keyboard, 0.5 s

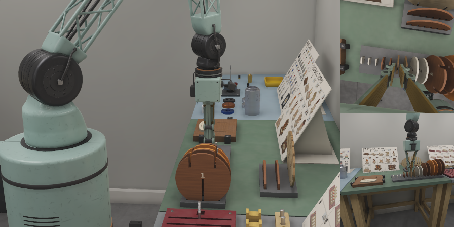R 111 632 1681, 0 100 0, -14 0 -99, 16. Base. Camera 700, -1 29 96, 100 3 0

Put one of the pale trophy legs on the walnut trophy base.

> x16
